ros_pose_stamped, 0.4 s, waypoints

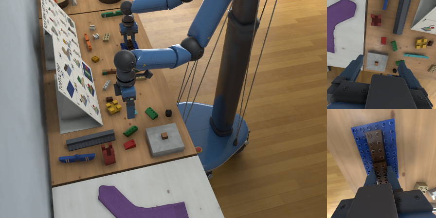R 392 -311 35, 0 0 -100, 100 1 0, 30. L 528 394 262, 0 0 -100, 0 -100 0, 94. Base. Camera 664 1343 1258, -19 -66 -73, -96 26 2
right_pose: {position: {x: 0.3920, y: -0.3107, z: 0.0354}, orientation: {x: 0.705, y: 0.709, z: 0.000, w: 0.001}}
right_gripper: {position: 0.0305}
left_pose: {position: {x: 0.5276, y: 0.3941, z: 0.2622}, orientation: {x: -1.000, y: 0.000, z: 0.000, w: 0.000}}
left_gripper: {position: 0.0940}
base: {forward: 0.0000, left: 0.0000, turn_left: 0.000}

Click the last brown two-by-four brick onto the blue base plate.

right_pose: {position: {x: 0.3918, y: -0.3089, z: 0.0294}, orientation: {x: 0.705, y: 0.710, z: 0.000, w: 0.002}}
right_gripper: {position: 0.0015}
left_pose: {position: {x: 0.5275, y: 0.3942, z: 0.2622}, orientation: {x: -1.000, y: 0.000, z: 0.000, w: 0.000}}
base: {forward: 0.0001, left: 0.0000, turn_left: 0.000}
